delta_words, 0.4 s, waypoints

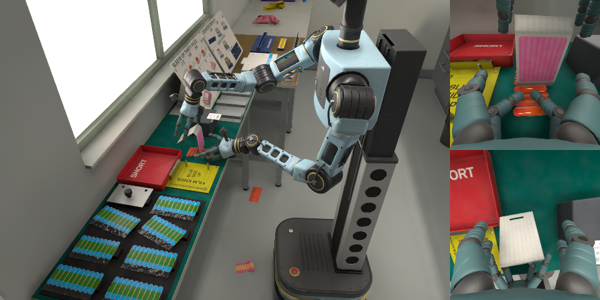R -177 768 1177, -23 97 9, 37 0 93, 112, tips 18 -66 131, 19 66 131, -19 64 132, -19 -65 131. L -111 845 1126, -91 31 28, 29 -1 96, 112, tips 19 82 123, 19 -66 131, -19 -10 128, -19 17 131. Base. Camera 1675, -2 60 80, 100 3 0

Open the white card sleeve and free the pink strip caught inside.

R down 1 away 1 close 1t500500500i500501500m500501500r500499500 L right 2 up 5 away 6 cw 2t500500500i500501500m500498501r500501500 B500500500
